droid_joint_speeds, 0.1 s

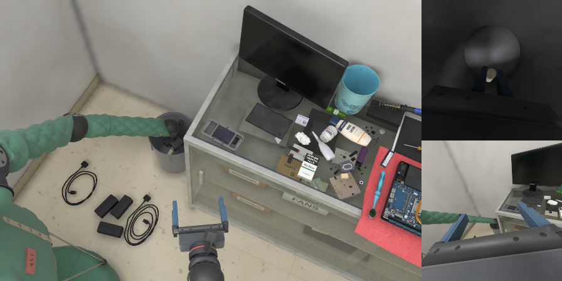R joints 35 21 -9 133 -96 77 -10, 611 -60 1047, 23 95 -19, 97 -24 -1, 110. L joints 25 36 -45 43 -125 52 23, 690 587 121, 3 1 -100, 42 -91 0, 21. Torso joints 493. Camera 492 -435 2156, 17 43 -88, 94 -33 2

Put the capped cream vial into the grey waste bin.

[-0.05, 0.01, -0.01, 0.01, -0.01, -0.03, -0.03, 0.00, 0.01, -0.06, 0.03, -0.11, -0.01, -0.03, -0.06, 0.90, -0.086]
